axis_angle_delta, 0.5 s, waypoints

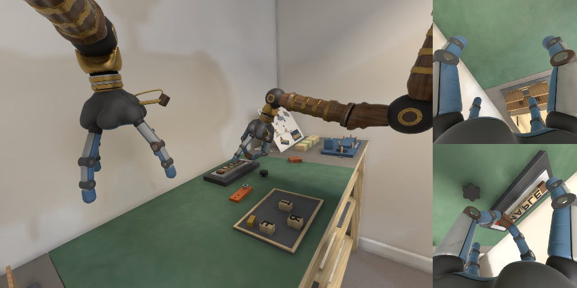R 696 -395 102, 46 -3 -89, 86 -25 45, 30, tips 0 -25 177, 115 0 177, 0 25 178, -116 0 177. L 761 193 248, 4 -8 -100, -98 -18 -2, 195, tips 0 110 179, 110 0 179, 0 -110 179, -110 0 179. Base. Camera 343 473 401, 51 -83 -25, -86 -50 -10

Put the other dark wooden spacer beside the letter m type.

right position: 5.9 -5.2 -1.5; rotation: 0.30 0.94 0.16 18.0; gripper: 1.5; thumb: 0.0 1.3 -0.7; index: 0.1 0.0 0.0; middle: 0.0 -2.0 -1.1; ring: 0.0 0.0 0.0
left position: 0.0 0.0 0.0
base: 0.0 0.0 0.0
